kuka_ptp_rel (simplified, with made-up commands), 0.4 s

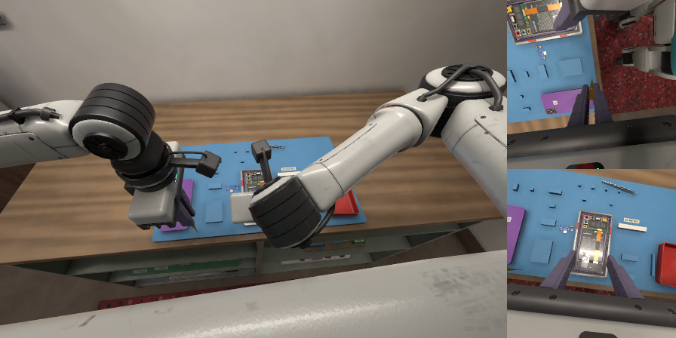R joints 83 20 -100 137 -129 100 -61, 345 -57 82, 48 -1 -88, -4 -100 -1, 65. L joints 82 36 -82 130 87 -96 0, 314 108 113, 0 0 -100, -100 5 0, 10. Torso joints 408. Base. Head -8 54. Camera 141 -10 507, 58 -8 -81, -13 -99 0

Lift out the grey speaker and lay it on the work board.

R: PTP_REL {A1 -2.14, A2 -1.17, A3 -3.15, A4 -0.54, A5 -3.54, A6 -0.11, A7 1.84}
L: GRIP(0.0)
